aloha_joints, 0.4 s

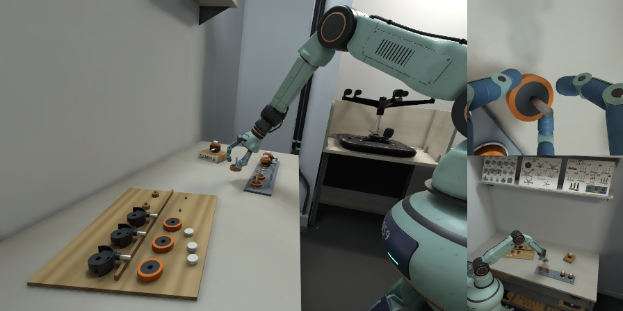R joints 40 54 87 68 28 -44, 554 -351 89, 53 6 -85, 51 -82 26, 44, tips 0 -35 147, 18 10 143, -29 18 146. Torso joints 307. Base. Camera 341 527 391, 23 -93 -29, -96 -26 9
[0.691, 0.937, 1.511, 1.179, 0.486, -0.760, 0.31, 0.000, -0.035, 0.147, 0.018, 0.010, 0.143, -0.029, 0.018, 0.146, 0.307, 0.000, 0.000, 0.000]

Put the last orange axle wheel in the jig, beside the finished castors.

[0.844, 0.983, 1.424, 1.084, 0.551, -0.718, 0.20, 0.000, -0.025, 0.143, 0.018, 0.010, 0.143, -0.020, 0.006, 0.142, 0.307, 0.000, 0.000, 0.000]
